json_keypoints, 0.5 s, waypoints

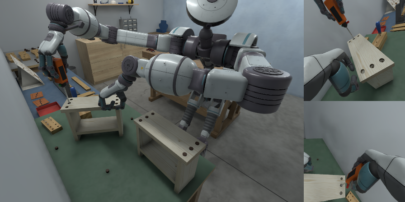R 798 -385 384, -1 -2 -100, 93 36 -2, 36, tips 19 31 153, 30 87 154, 6 89 155. L 688 -180 202, 0 0 -100, -74 67 0, 6, tips 24 -39 133, 26 -78 136, 9 -54 93. Base. Camera 1047 360 646, -65 -54 -53, -64 77 0
{"right": {"points": [799.4, -383.5, 504.4, 771.8, -395.6, 384.9, 824.5, -375.4, 384.0], "thumb": [19.3, 31.3, 152.7], "index": [30.0, 87.5, 154.2], "middle": [6.3, 88.8, 154.6]}, "left": {"points": [687.7, -180.7, 322.5, 678.0, -171.5, 202.5, 697.7, -189.3, 202.5], "thumb": [24.0, -39.0, 132.9], "index": [26.1, -77.9, 135.7], "middle": [8.7, -53.8, 92.8]}, "base": [0.0, 0.0, 0.000]}

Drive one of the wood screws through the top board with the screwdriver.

{"right": {"points": [799.0, -383.3, 505.7, 778.4, -392.7, 386.0, 817.1, -377.9, 385.4], "thumb": [20.3, 53.2, 146.8], "index": [29.7, 75.0, 151.4], "middle": [5.7, 80.3, 152.4]}, "left": {"points": [683.6, -183.8, 317.9, 674.0, -174.8, 197.9, 693.6, -192.5, 197.9], "thumb": [24.0, -39.2, 132.8], "index": [25.6, -78.3, 135.7], "middle": [8.7, -53.9, 92.9]}, "base": [0.1, 0.1, 0.000]}
